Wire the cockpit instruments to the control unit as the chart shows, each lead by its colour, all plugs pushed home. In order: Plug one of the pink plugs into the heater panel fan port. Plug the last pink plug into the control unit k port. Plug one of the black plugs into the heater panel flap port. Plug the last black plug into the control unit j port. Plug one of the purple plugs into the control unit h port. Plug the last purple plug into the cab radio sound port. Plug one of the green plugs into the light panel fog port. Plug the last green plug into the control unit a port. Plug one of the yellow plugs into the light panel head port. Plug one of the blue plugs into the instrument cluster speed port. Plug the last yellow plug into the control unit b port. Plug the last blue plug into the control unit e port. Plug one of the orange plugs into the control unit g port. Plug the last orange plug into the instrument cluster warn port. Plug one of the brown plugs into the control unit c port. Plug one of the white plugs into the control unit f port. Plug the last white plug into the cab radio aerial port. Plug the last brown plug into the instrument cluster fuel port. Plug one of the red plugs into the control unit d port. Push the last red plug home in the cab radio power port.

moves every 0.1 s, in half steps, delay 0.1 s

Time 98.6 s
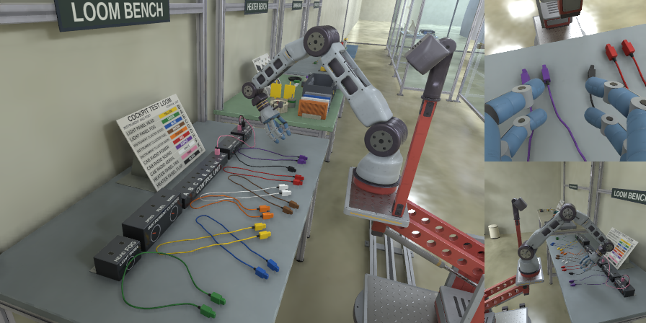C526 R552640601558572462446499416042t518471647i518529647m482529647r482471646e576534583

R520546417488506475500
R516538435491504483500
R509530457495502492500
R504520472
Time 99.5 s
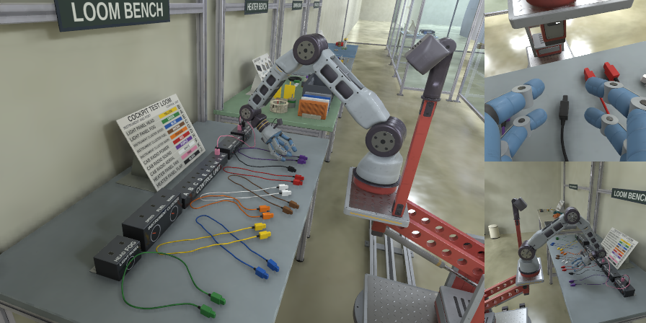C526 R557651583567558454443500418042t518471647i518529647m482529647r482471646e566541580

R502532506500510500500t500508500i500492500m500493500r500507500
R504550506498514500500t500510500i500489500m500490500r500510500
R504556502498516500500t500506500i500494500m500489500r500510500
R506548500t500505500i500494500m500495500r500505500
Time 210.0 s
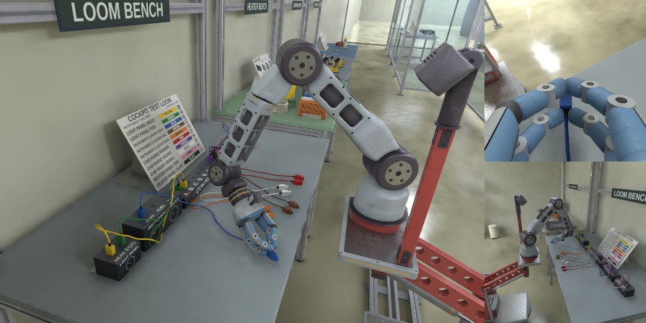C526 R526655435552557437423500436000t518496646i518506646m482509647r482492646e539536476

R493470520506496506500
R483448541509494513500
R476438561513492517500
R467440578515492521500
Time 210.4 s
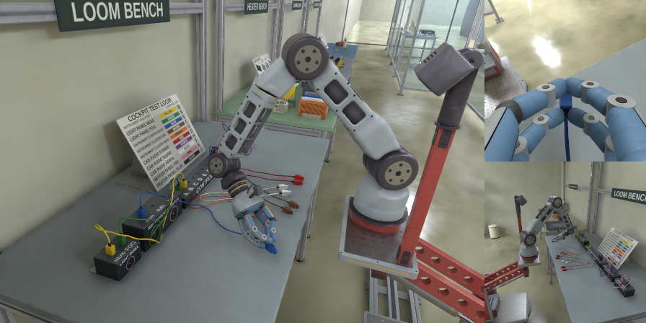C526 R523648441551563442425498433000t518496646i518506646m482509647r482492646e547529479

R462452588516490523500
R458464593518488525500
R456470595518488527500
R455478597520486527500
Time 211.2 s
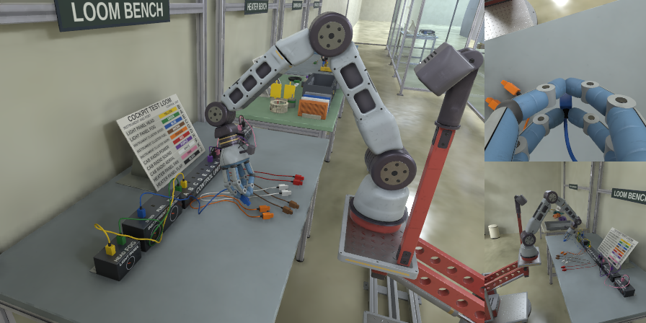C526 R507636478530589466438491422000t518496646i518506646m482509647r482492646e560519488

R455488597522486530500
R453490597522486530500
R453488597522486532500
R453490597522488532500
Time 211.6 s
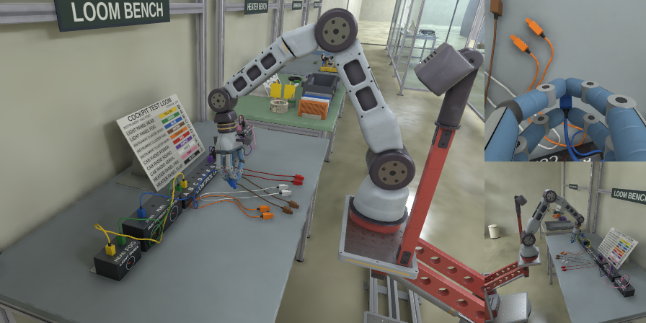C526 R497633499513598482448491415000t518496646i518506646m482509647r482492646e564517492

R452494595522488530500
R450498595520488527500
R446500595518488527500
R442504592518488527500
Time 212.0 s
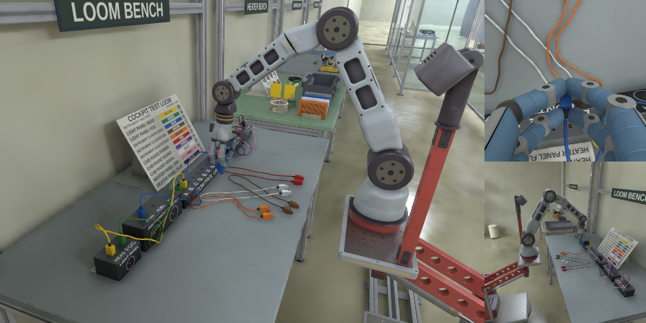C526 R487632519493600497457494410000t518496646i518506646m482509647r482492646e566517496

R438510588518490525500
R439518578516492523500
R439526568515492519500
R446532551509494513500
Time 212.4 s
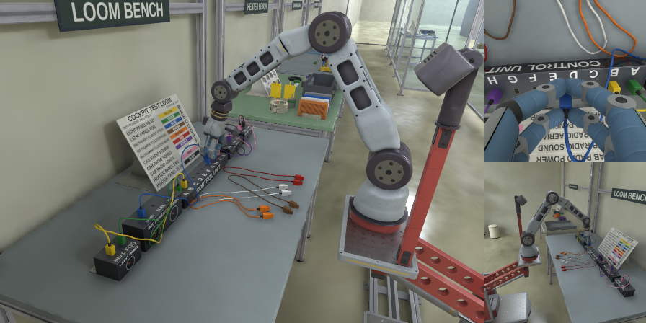C526 R474633538476597507465498406000t518496646i518506646m482509647r482492646e562520503

R454534533
R469528518502500504500
R482518507
R492508501
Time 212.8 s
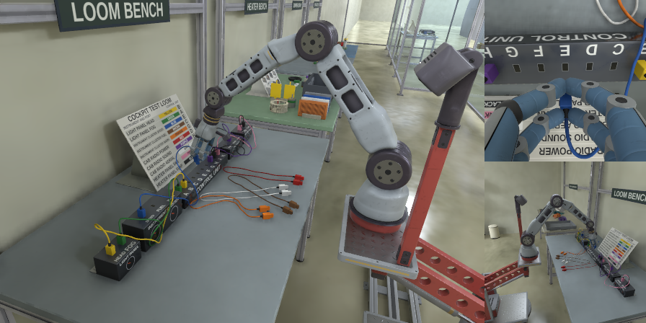C526 R464639546470595510467500406000t518496646i518506646m482509647r482492646e555527507

R496504500
hold
hold
R508518499500500502500
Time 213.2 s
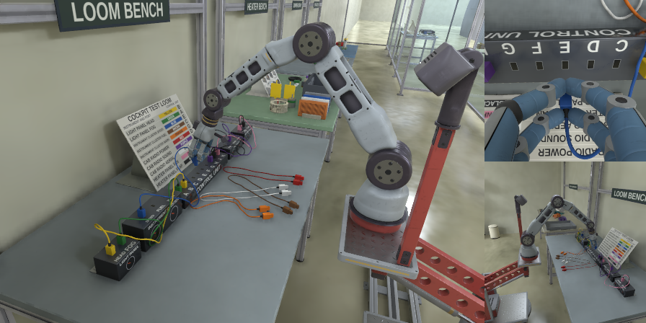C526 R463640546470595511467500406000t518496646i518506646m482509647r482492646e554527507

R514534497502500504500
R514538495
R510528495
R504520498
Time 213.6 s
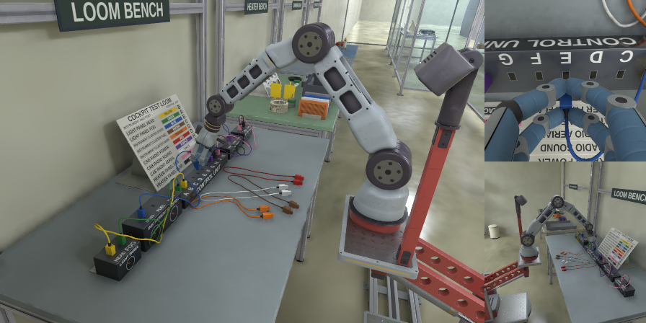C526 R465645546468594512467500406000t518496646i518506646m482509647r482492646e553528508

R500512500
R494506502
R490504503
R488506505
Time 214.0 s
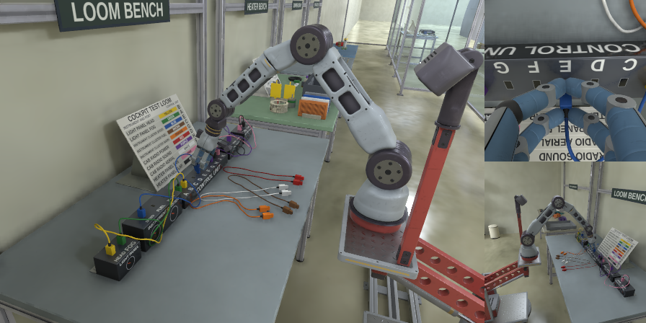C526 R466648546468594512467500406000t518496646i518506646m482509647r482492646e552529508

R490506503
R494508502
R502508500
R510506497
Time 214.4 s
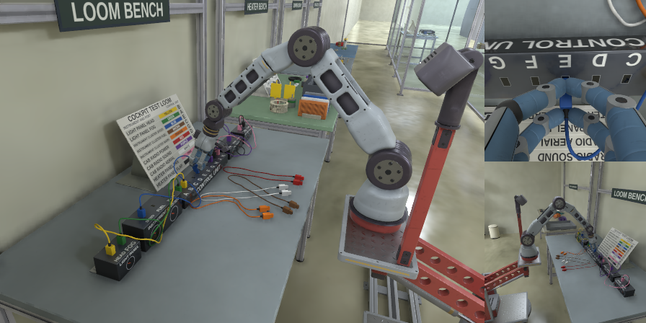C526 R464650546468594512467500406000t518496646i518506646m482509647r482492646e551531509

R518502493
R520502493
R520502493
R514504495
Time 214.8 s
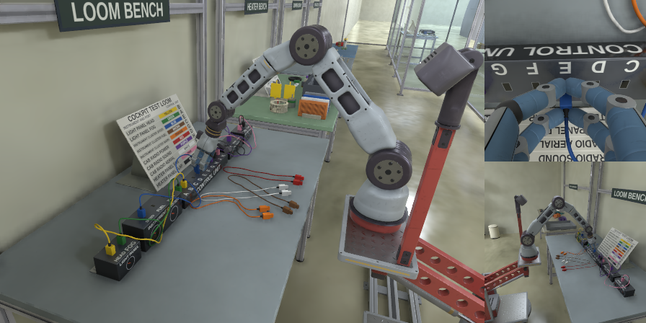C526 R466650545467594512467500406000t518496646i518506646m482509646r482492646e552529508

hold
hold
hold
R502510500
R502516500
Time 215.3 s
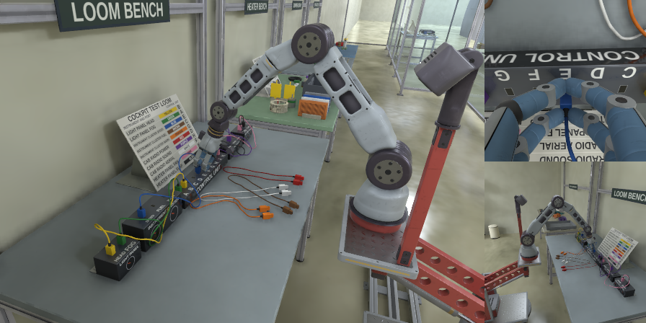C526 R468650545467594512467500406000t518496646i518506646m482509647r482492646e553528508

R502520500
R504524498
R504526498
R504522498
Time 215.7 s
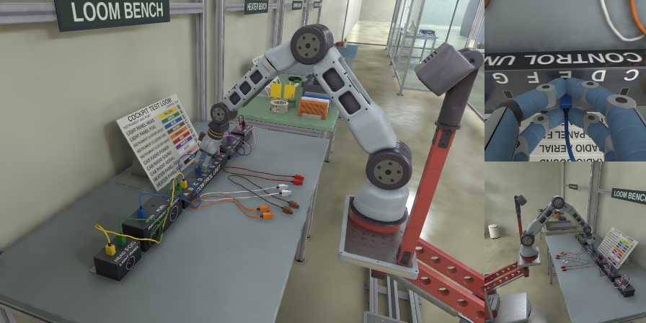C526 R468651545467593512467500406000t518496646i518506646m482509646r482492646e552529508

R502524500
hold
Rm500481492
hold
R502520498
R502510500
R500498500t500511495r500517492
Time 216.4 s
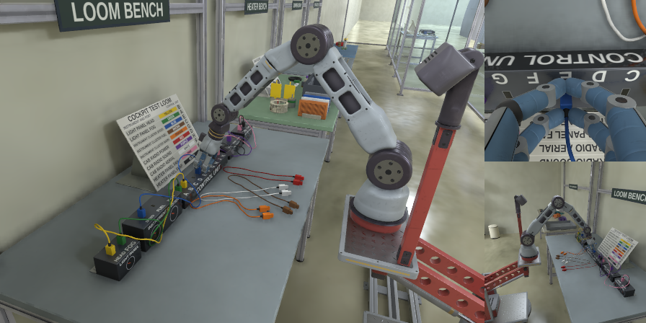C526 R468651545466593512467500406000t518496646i518506646m482510646r482492646e552529508

R500494500t500506496i500488494m500487494r500512494
R500494500t500497499i500499498m500497498r500502498
Rt500492500i500507500m500504500r500495500
R500494500t500492501i500508501m500505500r500494500
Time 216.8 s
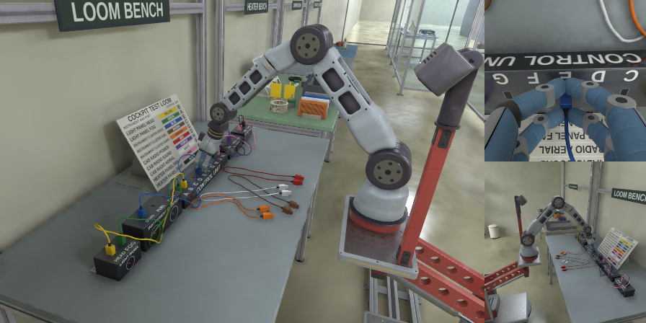C526 R468651545468594511467500406000t518494646i518506646m482510647r482492647e552529508

Rr500494500
Rr500497500
hold
hold
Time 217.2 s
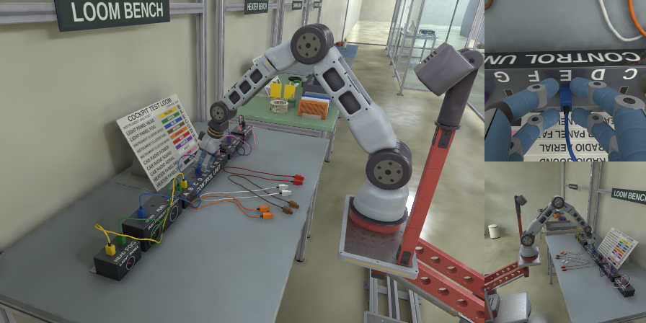C526 R468650545468594512467500406011t518486647i518513647m482514647r482486646e553529508

R508486499
R518468493500498498500
R533446486499496486500
R544438479496492472500t500499500i500502500m500501500r500499501
R552438475496490464500t500495500i500505500m500504500r500495501
